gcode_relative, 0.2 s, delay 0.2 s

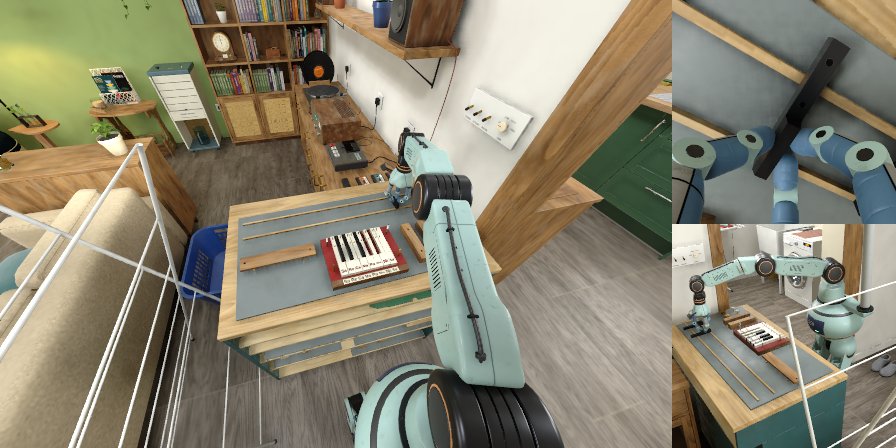R 665 -230 44, 0 0 -100, 1 -100 0, 12, tips 0 -16 147, 10 8 146, -11 8 146. Base. Head -14 49. Camera 44 191 687, 64 -16 -75, -25 -97 0

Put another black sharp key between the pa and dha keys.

G91 G1 X0.0 Y0.0 Z1.9 A0.0 B0.0 C0.0 S0.0
M100 (index) -1.1 0.1 -1.0
M100 (middle) 1.3 0.6 -0.9
